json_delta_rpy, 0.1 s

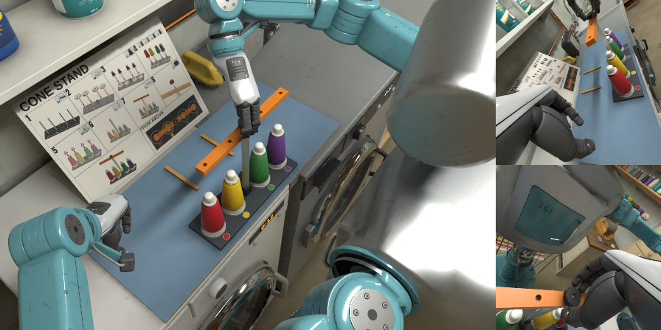R 416 4 276, 0 1 -100, -82 57 0, 36, tips 15 21 124, 21 72 125, 4 72 125. L 444 312 214, 0 0 -100, -57 82 0, 15, tips 15 -26 125, 15 -68 125, 6 -43 74. Base. Camera 64 435 859, 38 -47 -79, -78 -62 0

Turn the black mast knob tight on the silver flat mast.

{}
